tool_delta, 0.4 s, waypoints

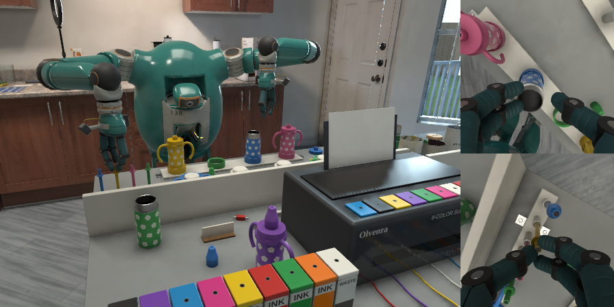R -307 332 809, 0 100 0, -77 0 64, 0, tips 0 -8 145, 12 9 147, -12 3 144. L 134 271 1186, 0 100 -1, -40 -1 -92, 29, tips 0 24 145, 12 -22 146, -12 -23 147. Base. Camera 491, 0 35 94, 100 0 0

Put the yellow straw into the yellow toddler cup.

R499500472500500499501t500507497i500491496m500499500 L500500500500500500499t500500500i500499500m500500500 B499500500
